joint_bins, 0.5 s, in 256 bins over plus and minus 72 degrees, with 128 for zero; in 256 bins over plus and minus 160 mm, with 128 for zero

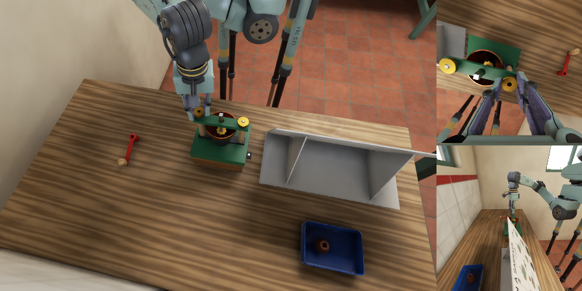R joints 83 108 -65 118 118 -102 -151, 579 -120 219, 0 -1 -100, 23 -97 1, 28. Torso joints 612. Base. Camera 932 11 725, -45 -11 -89, -19 98 -2

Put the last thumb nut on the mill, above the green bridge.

128 127 127 129 126 129 128 40 128 128 128 128
